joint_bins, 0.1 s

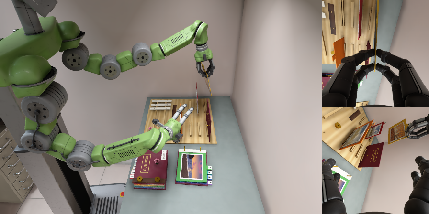R joints 4 -27 62 75 84 -87 -20, 557 -27 223, 50 78 -37, 40 17 90, 126, tips 18 -88 138, 18 88 138, -18 88 138, -18 -88 138. L joints 7 61 32 20 137 127 -52, 735 273 314, 19 -1 -98, 98 0 19, 0, tips 19 7 145, 18 -6 146, -18 -6 146, -18 6 146. Torso joints 686. Base. Camera 465 -847 904, 0 82 -57, 100 -5 -7

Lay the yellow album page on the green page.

132 134 120 124 150 123 108 255 128 128 128 128 128 128 128 128 128 128 128 128 122 125 131 130 121 135 143 1 128 128 128 128 128 128 128 128 128 128 128 128 128 128 128 128
